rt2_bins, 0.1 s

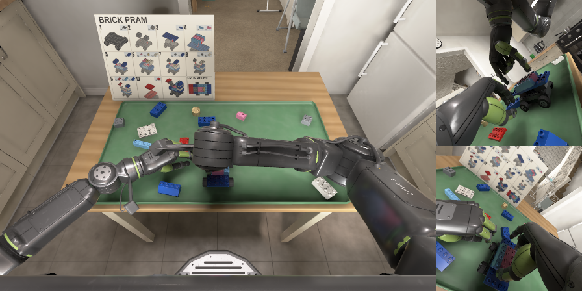R 395 26 111, 1 0 -100, 100 0 1, 52, tips 15 1 124, 15 92 125, 7 44 74, -10 41 66, -21 38 59. L 410 89 63, 35 -60 -72, -36 62 -69, 11, tips 15 -33 124, 23 -58 125, 6 -60 125, -10 -40 66, -22 -39 59. Base. Head 0 55. Camera 94 2 593, 57 0 -82, 0 -100 0

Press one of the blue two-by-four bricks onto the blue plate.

0 128 128 128 128 128 128 118 128 128 128 128 128 128 128 128 128 128 128 128 128 128 128 128 128 128 128 128 128 224 128 128 128 128 128 128 128 128 128 128 128 128 128 128 128 128 128 128 128 128
